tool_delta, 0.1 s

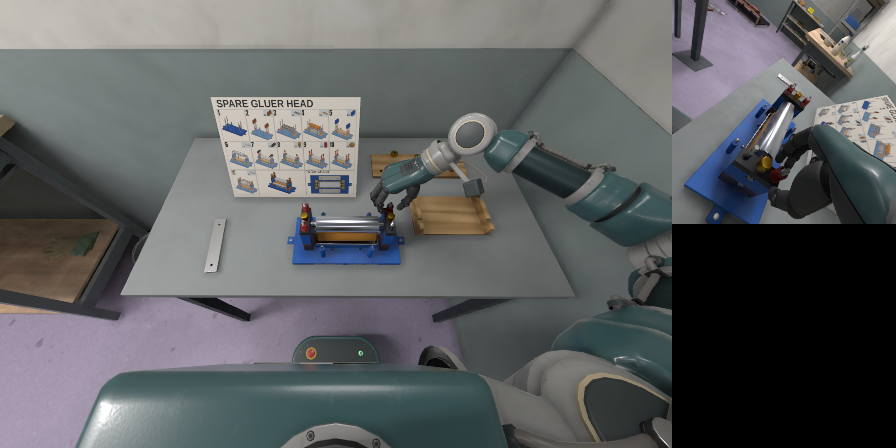R 136 460 319, -2 100 -2, -100 -3 -3, 30, tips 15 24 125, 24 69 125, 6 69 125, -10 41 65, -21 39 59. Base. Head 0 60. Camera 603, 0 86 50, 100 0 0

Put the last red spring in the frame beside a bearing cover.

R500501492500500500499t500500500i500500500m500499500r500499501l500500500 B500500500
